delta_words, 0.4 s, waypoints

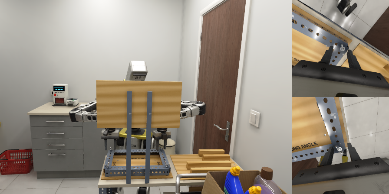R -219 560 1193, 0 100 0, -100 0 -6, 45. L 117 560 1217, 0 100 1, 93 0 37, 45. Base. Camera 631, 0 17 98, 100 -3 0

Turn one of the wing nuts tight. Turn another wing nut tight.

R right 4 down 6 away 6 L right 1 down 5 away 8 tipnear 1 B500500500
